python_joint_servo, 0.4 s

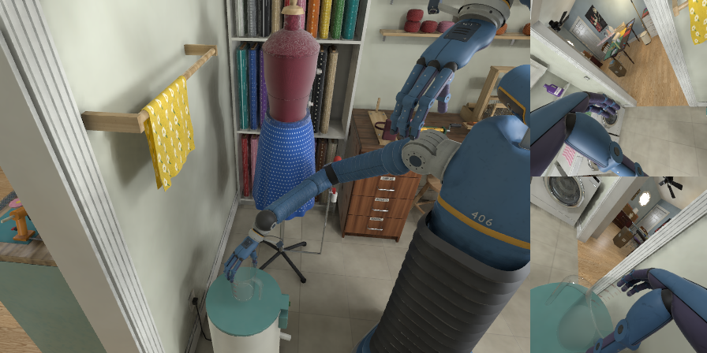R joints -10 51 5 109 43 -47 10, 601 -566 701, 19 0 -98, 98 8 19, 116, tips 16 -23 140, 23 109 141, 6 108 142, -10 105 138. L joints 143 19 -88 92 104 -96 74, 530 -82 1536, 0 0 -100, -100 0 0, 116, tips 15 27 139, 23 -111 142, 6 -111 142, -11 -111 137. Torso joints 370. Camera 1048 139 1755, -51 -64 -57, -79 62 0
right.servo_j([-0.175, 0.896, 0.087, 1.903, 0.754, -0.813, 0.169])
right.gripper.move(0.116)
right.move_thumb(0.016, -0.023, 0.140)
right.move_index(0.023, 0.109, 0.141)
right.move_middle(0.006, 0.108, 0.142)
right.move_ring(-0.010, 0.105, 0.138)
left.servo_j([2.494, 0.338, -1.527, 1.609, 1.808, -1.683, 1.291])
left.gripper.move(0.116)
left.move_thumb(0.015, 0.027, 0.139)
left.move_index(0.023, -0.111, 0.142)
left.move_middle(0.006, -0.111, 0.142)
left.move_ring(-0.011, -0.111, 0.137)
torso.move(0.370)

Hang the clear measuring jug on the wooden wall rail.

right.servo_j([-0.186, 0.779, 0.218, 2.091, 0.392, -1.014, 0.426])
right.gripper.move(0.101)
right.move_thumb(0.014, 0.003, 0.145)
right.move_index(0.021, 0.071, 0.142)
right.move_middle(0.006, 0.081, 0.141)
right.move_ring(-0.011, 0.098, 0.138)
left.servo_j([2.494, 0.337, -1.528, 1.608, 1.808, -1.683, 1.291])
